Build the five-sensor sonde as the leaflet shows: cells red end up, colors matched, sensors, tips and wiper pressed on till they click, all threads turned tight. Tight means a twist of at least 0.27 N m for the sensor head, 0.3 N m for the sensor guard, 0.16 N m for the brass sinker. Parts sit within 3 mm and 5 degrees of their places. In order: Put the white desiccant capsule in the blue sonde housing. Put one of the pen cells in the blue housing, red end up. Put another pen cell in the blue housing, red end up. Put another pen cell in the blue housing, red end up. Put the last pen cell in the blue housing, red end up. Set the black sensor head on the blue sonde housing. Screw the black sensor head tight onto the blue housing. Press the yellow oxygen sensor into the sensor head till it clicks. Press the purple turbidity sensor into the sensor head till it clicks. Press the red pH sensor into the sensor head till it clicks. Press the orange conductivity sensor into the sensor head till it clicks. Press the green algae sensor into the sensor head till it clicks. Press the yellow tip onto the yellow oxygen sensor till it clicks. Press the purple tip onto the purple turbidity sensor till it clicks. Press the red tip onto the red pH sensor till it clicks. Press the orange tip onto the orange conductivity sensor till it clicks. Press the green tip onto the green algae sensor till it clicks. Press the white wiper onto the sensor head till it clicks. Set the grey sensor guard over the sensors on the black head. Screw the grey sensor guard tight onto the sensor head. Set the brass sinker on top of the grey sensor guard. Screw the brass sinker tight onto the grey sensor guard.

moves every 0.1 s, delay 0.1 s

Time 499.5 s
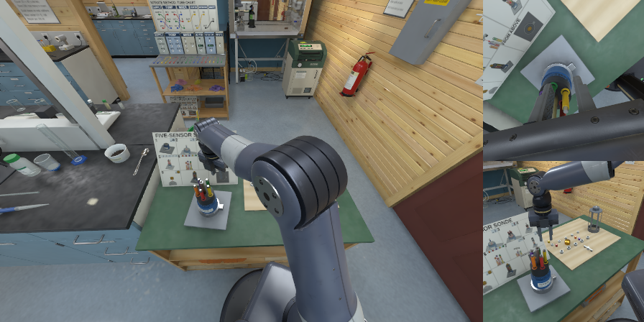C548 R477634348502600503590500456032e519543281 E533549

R547521511504483499500
R546521511504483499500
R547522511504483499500
R546522511504483499500
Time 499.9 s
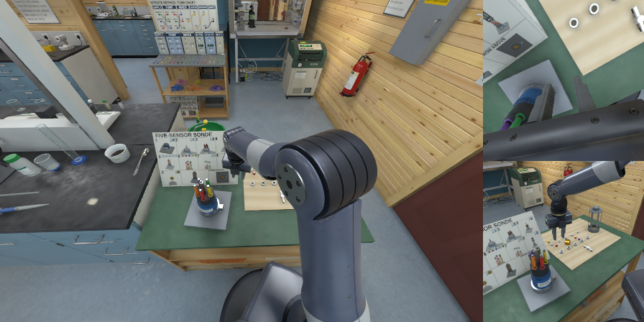C548 R497644354502600510598500480032e527542282 E533549

R544522514504483500500
R540523520504483500500
R535525526504483500500
R525525535504483500500
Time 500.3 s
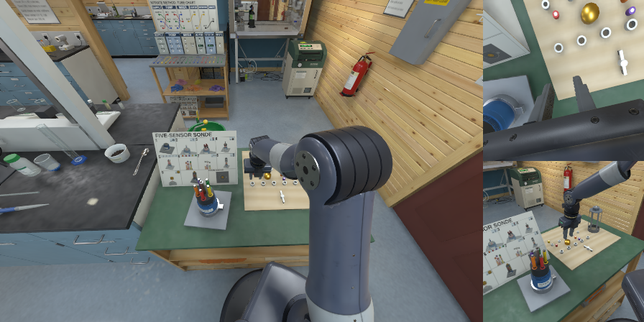C548 R516654361498599516600501507032e534544288 E533549

R514523541504483500500
R502521545504483501500
R493518547505483502500
R486515547505483502500
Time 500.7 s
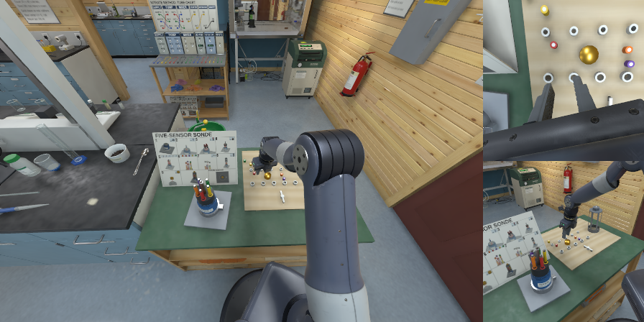C548 R523665379493598520595500532032e538556302 E533549

R482514546504484501500
R481516544504484502500
R481519541504484502500
R487522528503487502500
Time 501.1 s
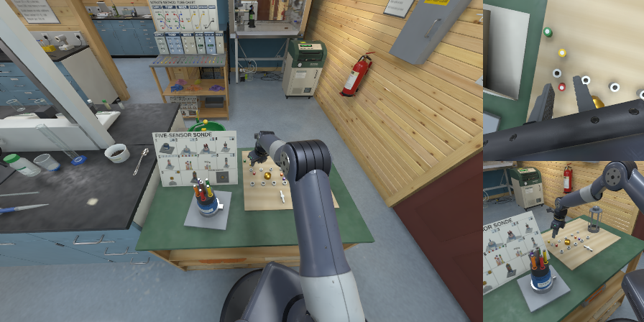C548 R516673399485596523583500555032e537574314 E533549

R491523515502492502500
R496514506501496501500
R499505501
hold
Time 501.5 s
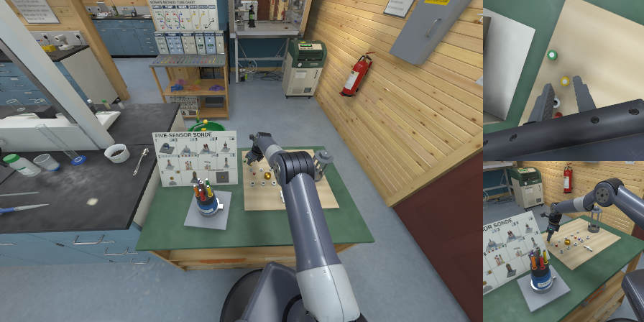C548 R512682408480595522575500566032e536589320 E533549

hold
hold
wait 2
R499498498
hold
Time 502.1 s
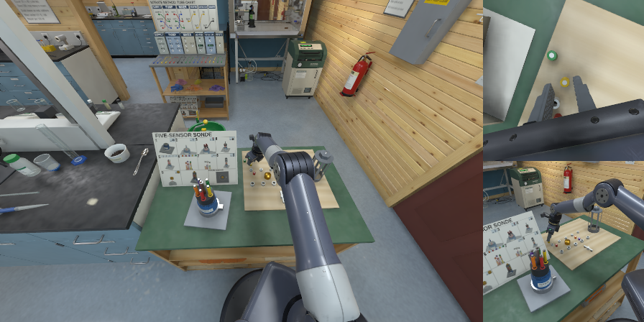C548 R512682408480595523575500566032e536589320 E533549

hold
R500499498
hold
R500500499
R500505501
R500511502
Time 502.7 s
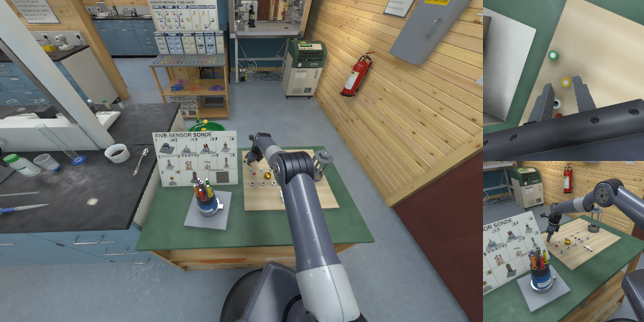C548 R512682408480595523575500566032e536588320 E533549

R500514502
R500513500
R500506499
hold
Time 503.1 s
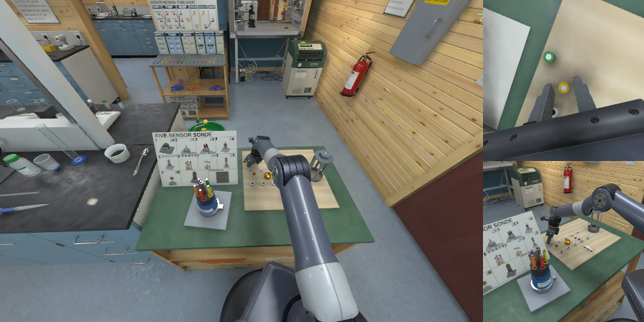C548 R512688409480595522575500566032e535594321 E533549

hold
R500499499501500500468
hold
hold
hold
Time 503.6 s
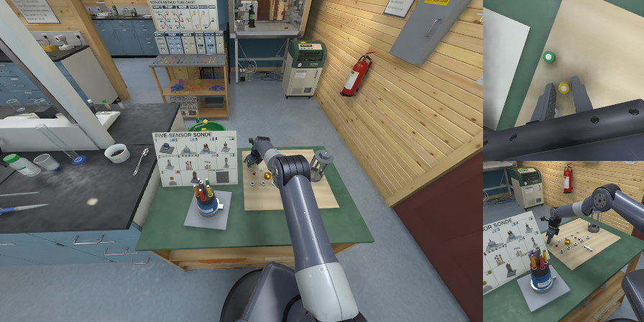C548 R511688409480595523575500566022e535593321 E533549

hold
hold
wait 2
R503488495500499500500
R506477488500498500500
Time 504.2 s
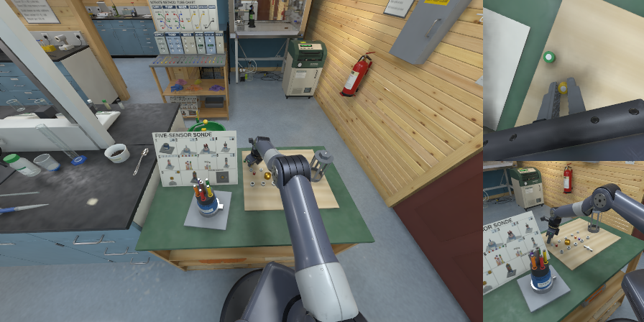C548 R511688409480595523575500566014e535593321 E533549

R511473475500496500500
R517475462499495500500
R521478455499494500500
R521479452500494500500
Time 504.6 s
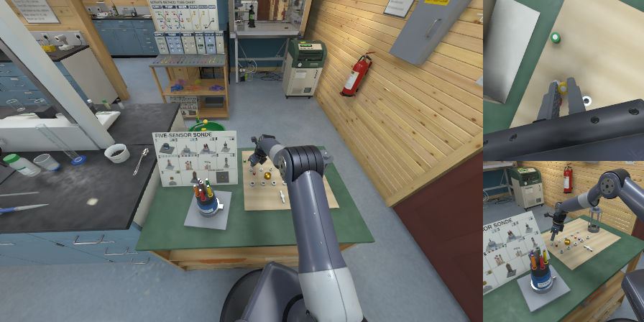C548 R516678399479595522571500570014e538577316 E533549

R519479451500494500500
R515478450499493500500
R506475451499493500500
R496472453499494500500
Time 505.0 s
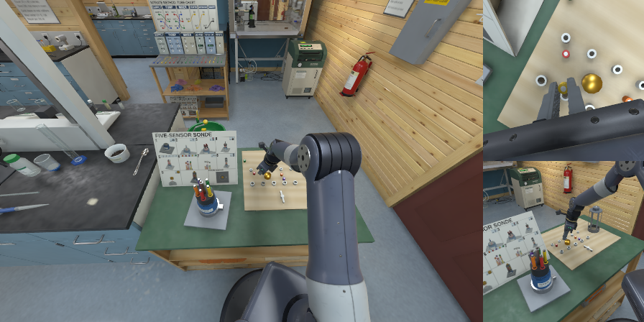C548 R524669378476595520564500577014e543558304 E533549

R483470457499494500500
R473470464499493500500
R464471470499493500500
R459472476500493500500
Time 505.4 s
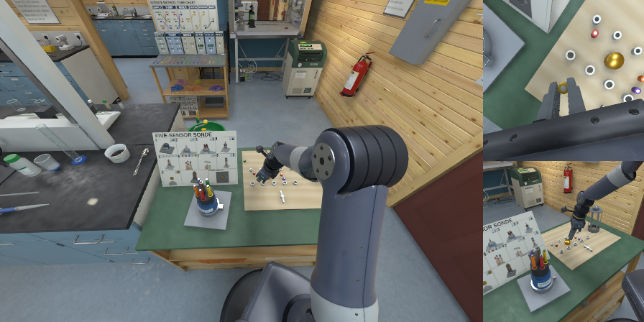C548 R518657360475595518557500582014e541543289 E533549

R455472480500494500500
R455473481500494501500
R455473481500493501500
R455473481500493501500
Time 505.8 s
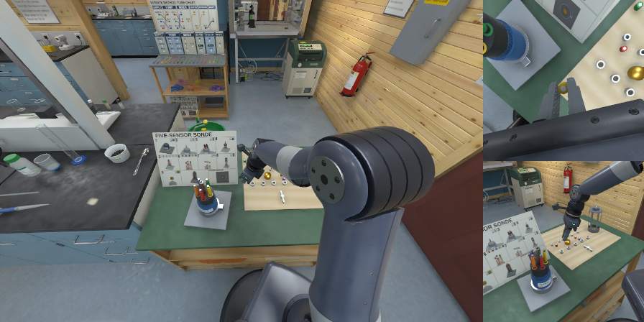C548 R499645351473595515549499587014e535537278 E533549

R455473482500494500500
R455473482500494500500
R455475482500494501500
R457480482499494501500
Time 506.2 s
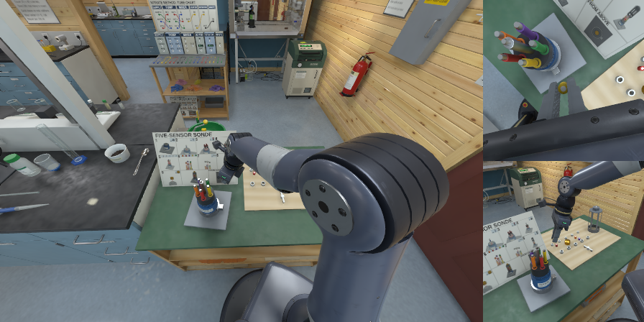C548 R479633342472595513540499592014e529535271 E533549

R469496487499495500500
R481511492500497500500
R492512496
hold
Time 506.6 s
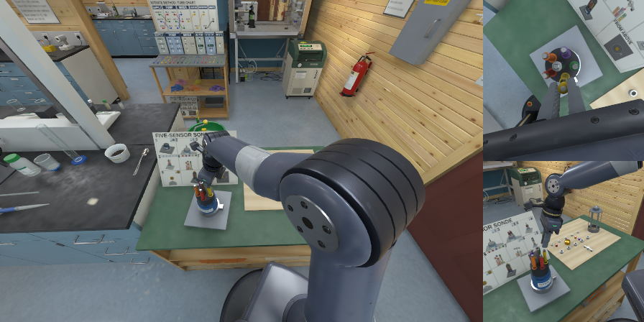C548 R465631337472595510533500594014e524535270 E533549

R501500499
hold
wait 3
R502500500
hold
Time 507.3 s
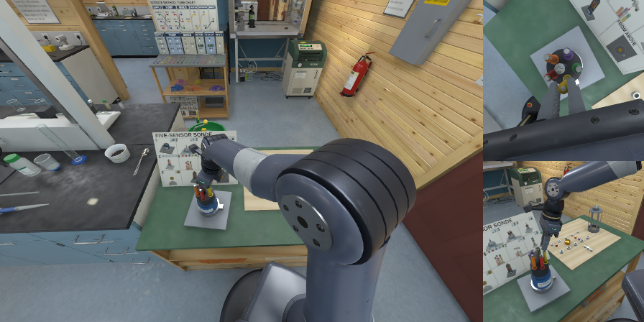C548 R464632336471595510533500594014e524536270 E533549

hold
hold
R501501499
R501503499
R501505500
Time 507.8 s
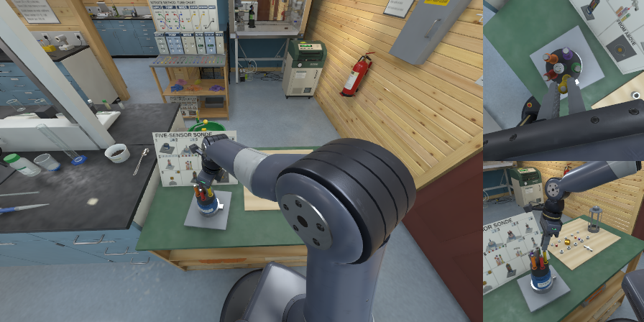C548 R464633336471595510533500594014e524536270 E533549

R501505500
R501505499
R501505499
R501506499
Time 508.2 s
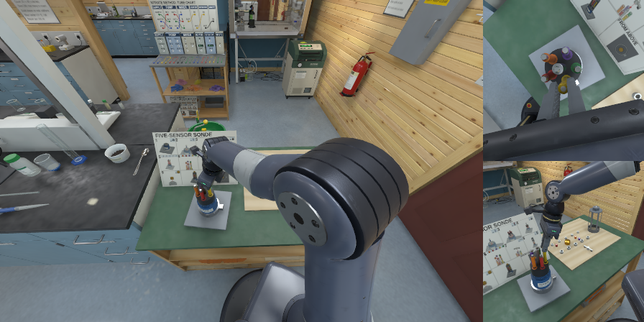C548 R464635337471595510533500594014e523536271 E533549

R501507499
R501507499
R501508499
R501508499
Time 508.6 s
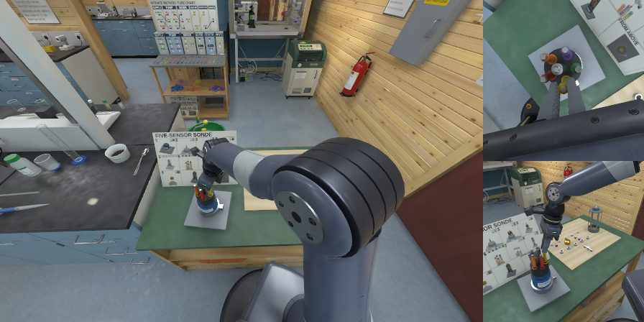C548 R464636337471595511533500594014e523537272 E533549

R501506499
R501508499
R501509499
R501499499
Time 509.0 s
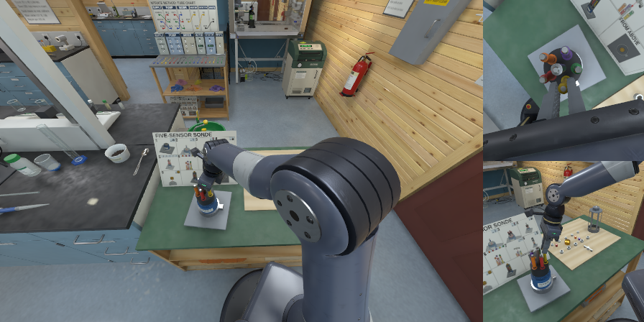C548 R464637337471595511533500594014e522537272 E533549

R501499499
hold
hold
hold
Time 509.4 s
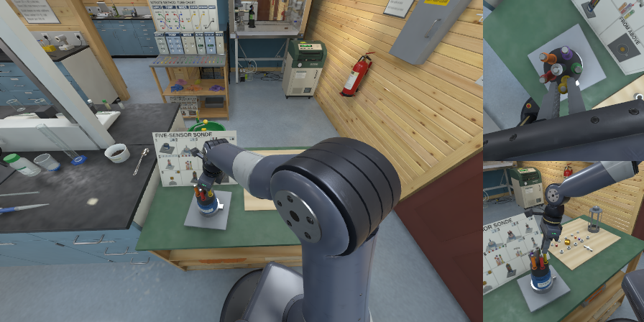C548 R464637337471595510533500594014e523537272 E533549

hold
R502498499
R502497499
hold
hold
R501497499500500500510
R501498499
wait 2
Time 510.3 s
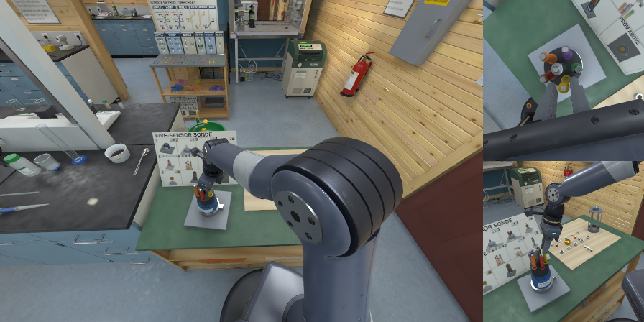C548 R464637337471595510533500594024e523537271 E533549

hold
hold
R501488499
R504479500500500500508
R516483506500504499500
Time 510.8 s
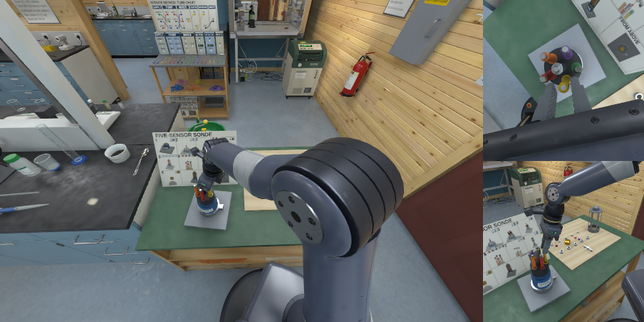C548 R464635336471595510533500594024e523536271 E533549

R529495513499508498500
R537507518498510497500
R543516520498512496500
R545521521498513496500
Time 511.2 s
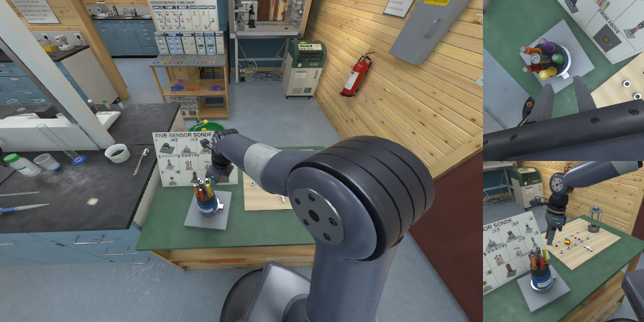C548 R475632342475596512542500591032e527535271 E533549

R544522520498512497500
R544522520498512497500
R544522520498513496500
R544522521498512496500
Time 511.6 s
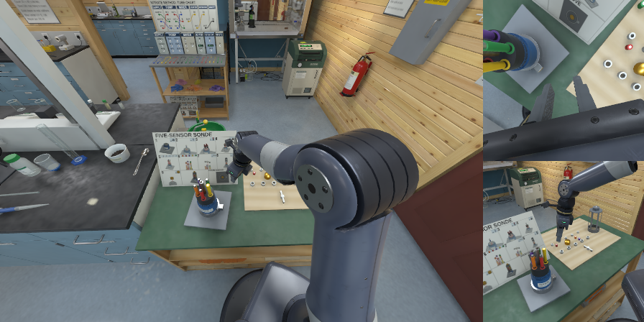C548 R494642351482598512559501581032e531538279 E533549

R544522520498512497500
R544522519498512497500
R544521520498512497500
R543521520497512497500
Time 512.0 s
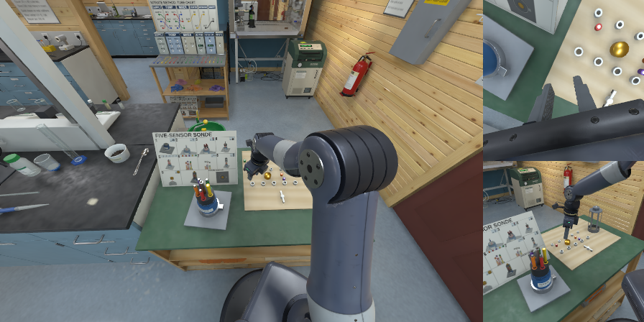C548 R514652361489599511573500568032e536544288 E533549

R543521519497513497500
R543522519497513497500
R542521519497512498500
R543522519497512498500
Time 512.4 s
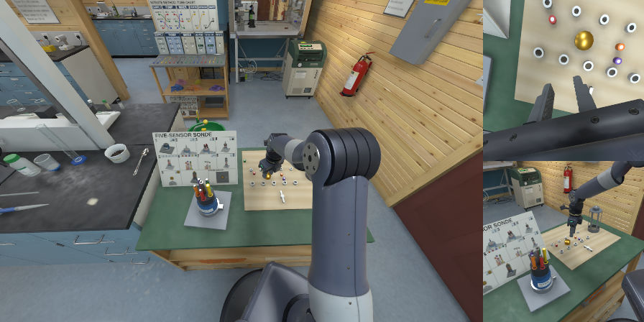C548 R532662370495600507585500553032e542552299 E533549

R543522518497512498500
R540523518497512498500
R536525516497511498500
R526527510498509498500
